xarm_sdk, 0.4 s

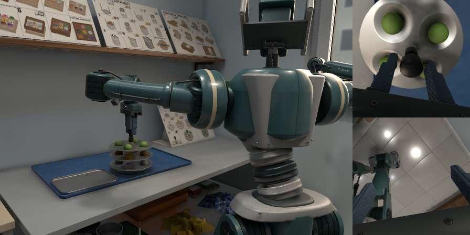R 269 -382 270, 0 0 -100, 0 -100 0, 110. L 438 394 181, 0 0 -100, 92 38 0, 41. Base. Camera -722 510 419, 95 -26 -15, -26 -97 2
right.set_servo_cartesian([269.4, -382.0, 270.4, -180.0, 0.0, 0.0])
right.set_gripper_position(850)
left.set_servo_cartesian([438.1, 393.5, 180.7, 180.0, 0.0, 112.6])
left.set_gripper_position(313)
base.move(0.0, 0.0, 0.0)

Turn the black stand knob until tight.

right.set_servo_cartesian([269.4, -382.0, 270.5, -180.0, 0.0, 0.0])
left.set_servo_cartesian([438.5, 393.3, 180.2, 179.8, 0.0, 136.9])
left.set_gripper_position(0)
